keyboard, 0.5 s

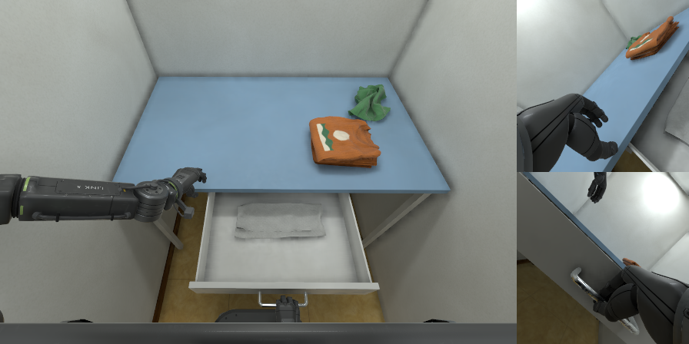R 66 789 76, 0 87 50, -1 -50 87, 0, tips 13 34 104, 18 42 105, 5 39 104, -10 43 102, -23 47 92. L -178 587 362, 9 97 24, -33 26 -91, 33, tips 13 -16 105, 18 -62 105, 3 -62 105, -11 -62 102, -24 -63 92. Base. Head 0 54. Camera 1499, 0 81 58, 100 0 0

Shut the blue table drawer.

R> d1 w26 ring 0 -1 -1 L> r1 s1
